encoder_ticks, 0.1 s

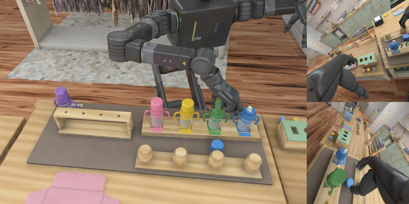R joints 110 47 -96 101 97 -56 6, 524 -129 203, -1 0 -100, 66 75 -1, 60, tips 15 9 124, 24 84 126, 6 84 125, -10 39 64, -22 39 58. L joints 116 63 -62 126 91 -105 62, 374 245 351, 0 0 -100, -100 0 0, 96, tips 15 12 123, 21 -106 124, 4 -106 125, -13 -107 122, -28 -104 102. Torso joints 231. Base. Camera 1028 -556 855, -67 20 -71, 30 95 -1
3300,2580,953,3192,3152,1413,2114,60,15,9,124,24,84,126,6,84,125,-10,39,64,-22,39,58,3366,2764,1339,3484,3087,857,2749,96,15,12,123,21,-106,124,4,-106,125,-13,-107,122,-28,-104,102,231,0,0,2048

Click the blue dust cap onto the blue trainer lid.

3232,2555,957,3080,3240,1431,1882,60,15,9,124,24,84,126,6,84,125,-10,40,66,-21,39,60,3365,2765,1338,3484,3087,858,2749,96,15,12,123,21,-106,124,4,-106,125,-13,-107,122,-28,-104,102,231,0,0,2048
